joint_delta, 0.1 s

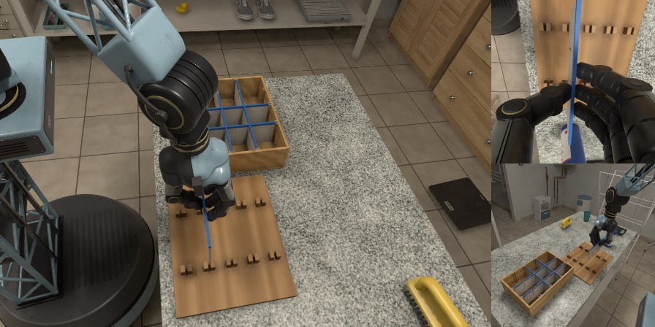R joints 60 18 19 124 -4 35 -32, 460 -350 1034, 10 -1 -100, 99 -11 10, 0, tips 0 -12 175, 30 9 177, 0 9 178, -30 9 178. Torso joints 534. Camera 385 -697 1610, 25 57 -79, 95 -30 8

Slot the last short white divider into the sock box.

R498497505502500502493500t500520490i500491496m500489495r500490495
